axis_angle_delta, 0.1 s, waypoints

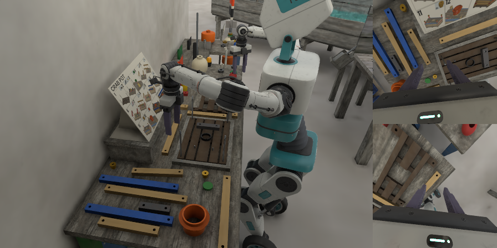R 369 -429 162, -5 4 -100, -68 -74 0, 58. L 435 371 225, 0 -1 -100, 6 -100 1, 78. Base. Camera -17 1189 900, 35 -74 -58, -91 -42 -1

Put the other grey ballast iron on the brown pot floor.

right position: 11.2 3.8 -1.2; rotation: 0.13 0.06 -0.99 37.4
left position: -2.6 10.4 -4.5; rotation: 0.13 0.15 0.98 2.6; gripper: 3.2
base: 0.0 0.0 0.0
